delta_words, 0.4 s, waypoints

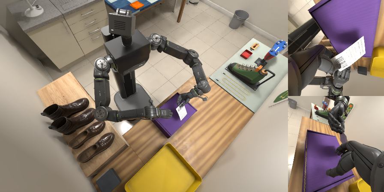R 160 889 291, 10 98 19, 99 -11 2, 59, tips 13 4 105, 18 75 105, 3 75 105, -11 75 102, -23 76 91. L 266 842 326, -60 18 -78, 42 -75 -51, 0, tips 13 -33 104, 17 -42 105, 3 -42 105, -10 -38 102, -23 -40 92. Base. Camera 1086, 1 90 43, 100 -2 0

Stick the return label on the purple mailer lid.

R right 55 down 13 near 42 close 15t500508500i500491500m500491500r500491500l500492501 L left 17 down 54 away 9 tipaway 2 cw 4 tipright 3 open 1t500491497i499506498m500504498r500500500l500500500 B500500500
